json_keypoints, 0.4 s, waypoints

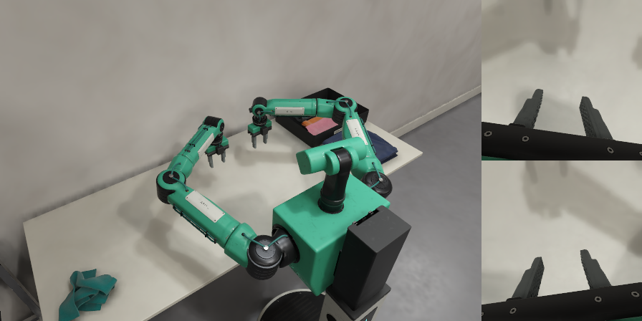R 668 -170 1015, -1 0 -100, 0 -100 0, 54. L 667 74 1016, 0 0 -100, 1 -100 0, 54. Base. Camera -396 613 2039, 64 -40 -65, -55 -83 -3
{"right": {"points": [668.3, -170.2, 1135.5, 667.5, -133.6, 1015.4, 667.7, -207.3, 1015.6]}, "left": {"points": [667.2, 74.1, 1135.9, 667.8, 36.9, 1015.9, 667.1, 110.9, 1015.8]}, "base": [0.0, 0.0, 0.000]}

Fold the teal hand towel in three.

{"right": {"points": [668.2, -174.3, 1134.9, 667.5, -137.1, 1015.1, 667.6, -210.8, 1014.8]}, "left": {"points": [667.6, 69.8, 1136.0, 668.1, 33.4, 1015.8, 667.6, 107.4, 1016.2]}, "base": [1.5, 12.2, 0.013]}
